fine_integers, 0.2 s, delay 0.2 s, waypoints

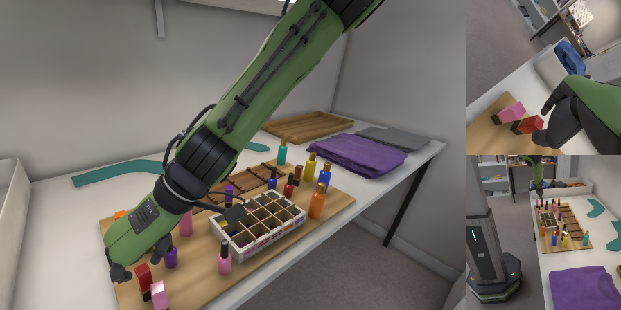R 246 -498 91, 4 -30 -95, 99 14 0, 17, tips 15 24 125, 15 69 125, 7 43 74, -10 40 66. Base. Camera 257 -228 418, -50 -74 -45, -84 54 3
24639,-49841,9143,19012,21891,-2981,1718,1493,2424,12455,1518,6937,12543,662,4347,7372,-975,4050,6553,0,0,0

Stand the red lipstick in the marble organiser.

24620,-49847,7890,18861,21716,-3224,1722,1506,2398,12459,1466,6932,12544,658,4339,7373,-980,4114,6494,-1,0,9
